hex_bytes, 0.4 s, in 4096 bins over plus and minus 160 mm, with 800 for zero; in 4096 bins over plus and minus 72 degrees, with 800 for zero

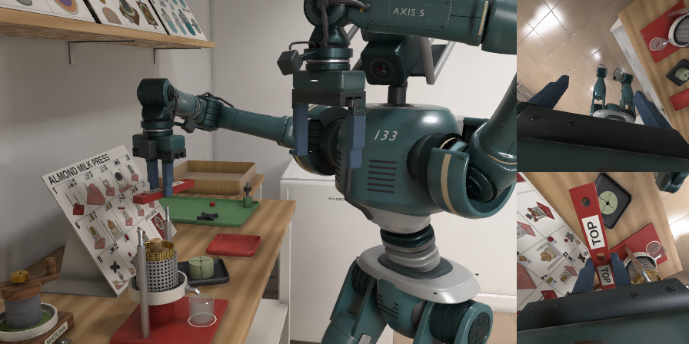R -212 266 1032, 1 100 0, 86 -1 -52, 28. L 99 129 718, 0 100 0, -53 0 85, 110. Base. Camera 491, 0 21 98, 100 0 0

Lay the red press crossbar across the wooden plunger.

3C29F67557FC804695D23800800800800800800000800800800
